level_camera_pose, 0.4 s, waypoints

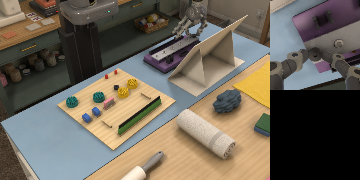R 310 863 1540, 0 100 0, -97 0 -26, 23, tips 0 -24 176, 30 124 157, 0 23 178, -30 121 161. Base. Camera 1808, -3 64 77, 100 4 0
R578716635500600500403500474023t500500500i500500500m500500500r500500500 B500500500

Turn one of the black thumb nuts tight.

R577716635500600500402500521006t500511495i500487510m500481493r500489509
